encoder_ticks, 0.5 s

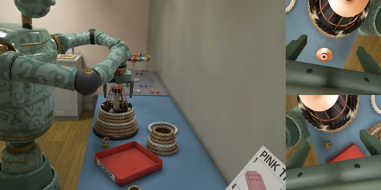R joints 88 2 -74 85 -138 117 120, 455 79 228, -3 16 -99, 98 19 0, 110. L joints 113 64 -104 122 125 -92 5, 421 253 227, 3 -16 -99, -98 -20 0, 110. Torso joints 301. Base. Camera 599 -1037 598, -2 95 -31, 100 4 6
3049,2076,1201,3019,480,3375,3416,110,3330,2781,863,3437,3471,1004,2104,110,301,0,0,2048

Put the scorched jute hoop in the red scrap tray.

2949,2071,1163,2992,431,3286,3430,110,3208,2762,827,3422,3299,1138,2070,110,303,0,0,2048
